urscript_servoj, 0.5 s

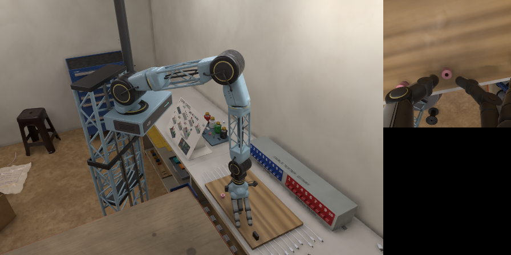R joints 2 67 -2 108 23 6 35, 620 -39 62, -1 0 -100, 49 -87 -1, 34, tips 0 -29 176, 30 125 157, 0 28 178, -30 125 157. Torso joints 798. Base. Camera 759 -1016 1156, -30 79 -53, 94 34 -2
servoj([0.0356, 1.1691, -0.0400, 1.8793, 0.3944, 0.1074, 0.6115])
rq_move(199)
set_thumb([0.000, -0.029, 0.176])
set_index([0.030, 0.125, 0.157])
set_middle([0.000, 0.028, 0.178])
set_ring([-0.030, 0.125, 0.157])
set_torso([0.798])
set_base([0.000, 0.000, 0.0000])

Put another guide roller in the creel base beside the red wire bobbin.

servoj([0.0334, 1.2092, -0.0369, 1.8460, 0.3973, 0.0998, 0.6132])
set_base([0.000, 0.000, -0.0001])
